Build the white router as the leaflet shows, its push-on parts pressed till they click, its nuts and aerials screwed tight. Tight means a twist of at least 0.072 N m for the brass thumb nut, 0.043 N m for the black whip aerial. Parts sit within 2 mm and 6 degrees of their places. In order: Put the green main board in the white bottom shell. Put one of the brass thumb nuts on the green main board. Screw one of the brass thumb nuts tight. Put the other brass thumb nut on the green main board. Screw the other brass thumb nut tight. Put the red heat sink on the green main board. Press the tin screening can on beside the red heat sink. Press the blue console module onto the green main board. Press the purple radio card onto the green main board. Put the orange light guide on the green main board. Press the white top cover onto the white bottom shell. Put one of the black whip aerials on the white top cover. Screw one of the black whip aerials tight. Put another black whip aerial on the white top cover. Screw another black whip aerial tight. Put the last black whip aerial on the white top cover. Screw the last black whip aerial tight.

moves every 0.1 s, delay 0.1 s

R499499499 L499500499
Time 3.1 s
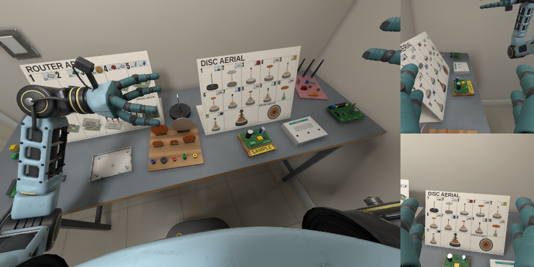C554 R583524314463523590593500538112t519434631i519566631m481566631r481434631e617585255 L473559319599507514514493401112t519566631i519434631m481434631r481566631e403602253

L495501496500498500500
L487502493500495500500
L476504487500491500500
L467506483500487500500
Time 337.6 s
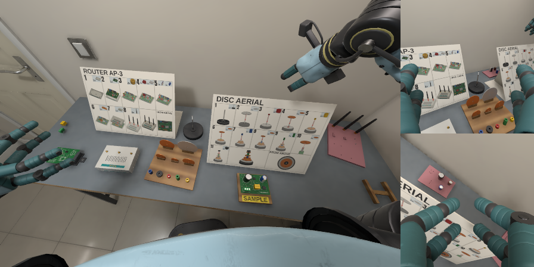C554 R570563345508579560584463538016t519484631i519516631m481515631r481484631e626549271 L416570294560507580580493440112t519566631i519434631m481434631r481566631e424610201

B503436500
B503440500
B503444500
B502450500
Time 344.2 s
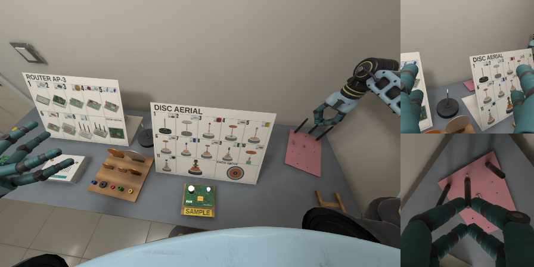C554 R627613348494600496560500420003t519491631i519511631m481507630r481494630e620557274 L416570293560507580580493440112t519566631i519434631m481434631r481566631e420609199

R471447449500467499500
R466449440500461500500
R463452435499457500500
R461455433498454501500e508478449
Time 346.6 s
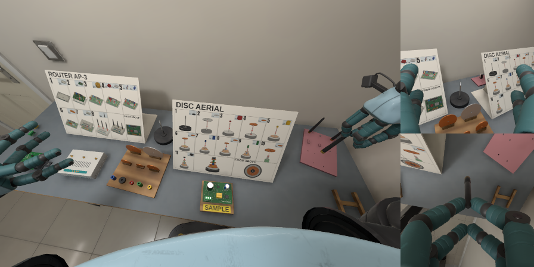C554 R600577301500600492600500508003t519492631i519511631m481507630r481494630e625540236 L415569294560507580580493440112t519566631i519434631m481434631r481566631e420610200

B499563509
B498567509
B498570510
B498572510
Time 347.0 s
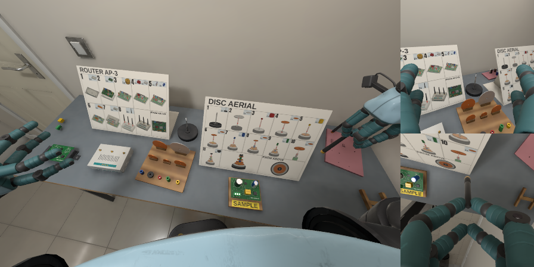C554 R600577301501600492600500508003t519492631i519511631m481507630r481494630e625540236 L416570294560507580580493440112t519566631i519434631m481434631r481566631e420609200

B498573510
B498572510
B499569510
B499566510
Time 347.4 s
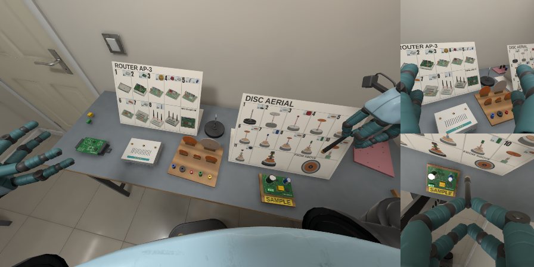C554 R600577302501600492600500508003t519492631i519511631m481507630r481494630e626540236 L416570294560507580580493440112t519566631i519434631m481434631r481566631e421610200

B498563509
B498558508
B499551507
B499544507
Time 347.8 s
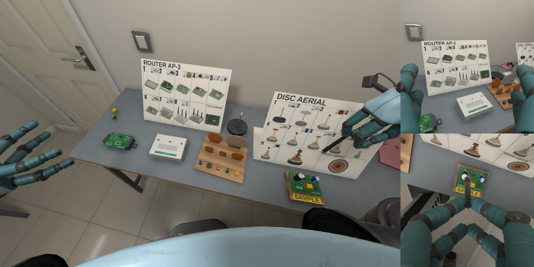C554 R600577302501600492600500508003t519492631i519511631m481507630r481494630e626540236 L416570294560507580580493440112t519566631i519434631m481434631r481566631e421610200

B499537506
B500529504
B500520503
B500510501
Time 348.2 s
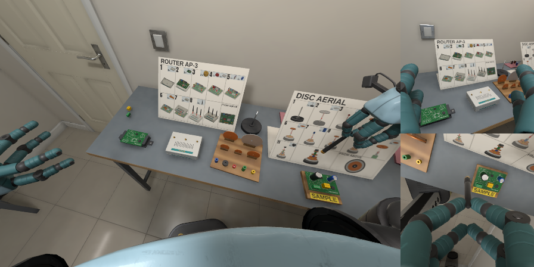C554 R601577302501600492600500508003t519492631i519511631m481507630r481494630e626540236 L416570294560507580580493440112t519566631i519434631m481434631r481566631e422610200

hold
hold
hold
hold
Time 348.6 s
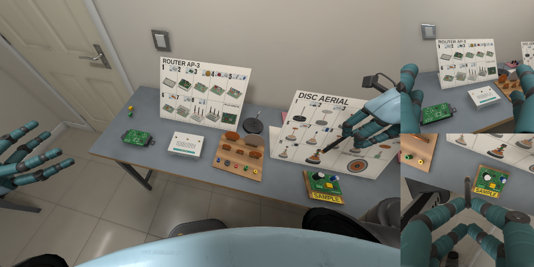C554 R600577301501600492600500508003t519492631i519511631m481507630r481494630e625540236 L416569294560507580580493440112t519566631i519434631m481434631r481566631e420610200

hold
R483503500500496500500e500496505
R468508502500492500500e501497515
R447515504501484501500
